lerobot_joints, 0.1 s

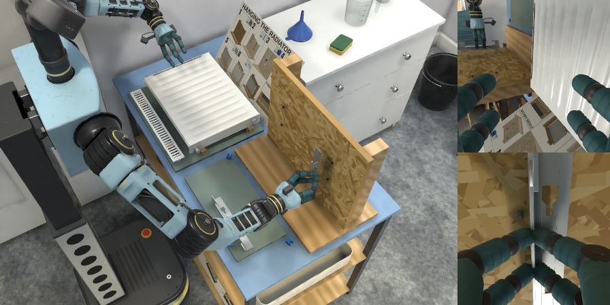R joints 35 61 -78 77 -87 -43 73, 607 -382 195, 100 10 0, -10 100 1, 0, tips 18 -7 129, 19 5 131, -19 6 130, -19 -6 130. L joints 56 65 -80 65 -26 75 68, 483 304 221, 8 -90 -44, -4 44 -90, 64, tips 19 40 131, 19 -40 131, -19 -40 131, -19 40 131. Torso joints 839. Base. Camera 3 -956 1415, 28 52 -80, 87 -50 -2
{"right_j1.pos": 35.4, "right_j2.pos": 60.6, "right_j3.pos": -78.3, "right_j4.pos": 77.3, "right_j5.pos": -86.8, "right_j6.pos": -43.3, "right_j7.pos": 73.0, "right_grip.pos": 0, "right_thumb_x.pos": 18.4, "right_thumb_y.pos": -6.5, "right_thumb_z.pos": 129.5, "right_index_x.pos": 18.6, "right_index_y.pos": 5.2, "right_index_z.pos": 130.6, "right_middle_x.pos": -18.6, "right_middle_y.pos": 5.6, "right_middle_z.pos": 130.5, "right_ring_x.pos": -18.6, "right_ring_y.pos": -6.2, "right_ring_z.pos": 129.8, "left_j1.pos": 55.8, "left_j2.pos": 64.9, "left_j3.pos": -80.4, "left_j4.pos": 65.0, "left_j5.pos": -26.0, "left_j6.pos": 75.2, "left_j7.pos": 68.3, "left_grip.pos": 57, "left_thumb_x.pos": 18.6, "left_thumb_y.pos": 40.0, "left_thumb_z.pos": 131.1, "left_index_x.pos": 18.6, "left_index_y.pos": -39.9, "left_index_z.pos": 131.4, "left_middle_x.pos": -18.6, "left_middle_y.pos": -39.8, "left_middle_z.pos": 131.4, "left_ring_x.pos": -18.6, "left_ring_y.pos": 39.8, "left_ring_z.pos": 131.4, "t1.pos": 838.7, "forward.pos": 0.0, "left.pos": 0.0, "turn_left.pos": 0.0}

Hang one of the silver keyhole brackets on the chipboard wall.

{"right_j1.pos": 36.1, "right_j2.pos": 60.8, "right_j3.pos": -78.2, "right_j4.pos": 76.8, "right_j5.pos": -87.1, "right_j6.pos": -42.5, "right_j7.pos": 73.8, "right_grip.pos": 0, "right_thumb_x.pos": 18.4, "right_thumb_y.pos": 16.3, "right_thumb_z.pos": 115.6, "right_index_x.pos": 18.6, "right_index_y.pos": -28.1, "right_index_z.pos": 104.4, "right_middle_x.pos": -18.6, "right_middle_y.pos": -28.4, "right_middle_z.pos": 103.5, "right_ring_x.pos": -18.6, "right_ring_y.pos": 27.3, "right_ring_z.pos": 104.1, "left_j1.pos": 55.8, "left_j2.pos": 64.9, "left_j3.pos": -80.4, "left_j4.pos": 65.0, "left_j5.pos": -26.0, "left_j6.pos": 75.2, "left_j7.pos": 68.3, "left_grip.pos": 57, "left_thumb_x.pos": 18.6, "left_thumb_y.pos": 39.9, "left_thumb_z.pos": 131.1, "left_index_x.pos": 18.6, "left_index_y.pos": -40.1, "left_index_z.pos": 131.4, "left_middle_x.pos": -18.6, "left_middle_y.pos": -40.1, "left_middle_z.pos": 131.4, "left_ring_x.pos": -18.6, "left_ring_y.pos": 40.0, "left_ring_z.pos": 131.4, "t1.pos": 838.7, "forward.pos": 0.0, "left.pos": 0.1, "turn_left.pos": 0.0}
